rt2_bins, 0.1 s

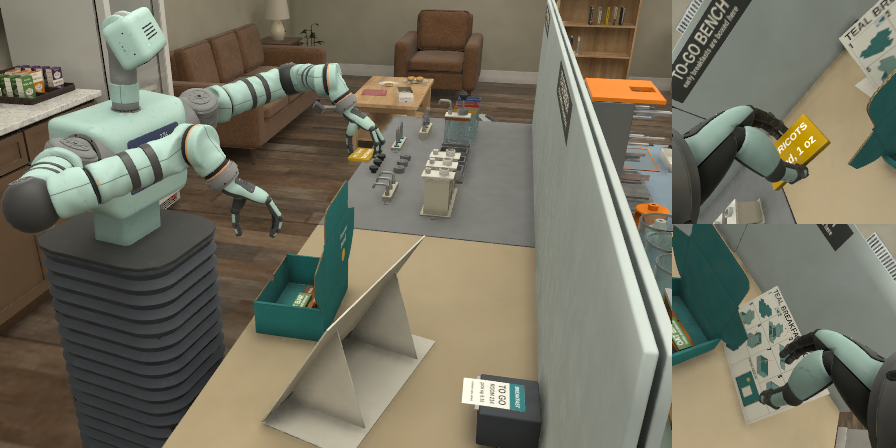R 479 -205 346, 0 0 -100, 91 42 0, 52, tips 12 7 105, 18 72 105, 4 72 105. L 507 295 354, 0 0 -100, -100 -8 0, 50, tips 13 -8 104, 18 -71 105, 4 -71 105. Base. Camera 1078 -1189 878, -36 83 -41, 92 40 -1

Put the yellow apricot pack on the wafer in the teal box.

0 128 128 128 128 128 128 89 128 128 128 128 128 128 128 128 128 128 128 128 128 128 128 143 128 128 128 128 128 128 128 128 128 127 115 133
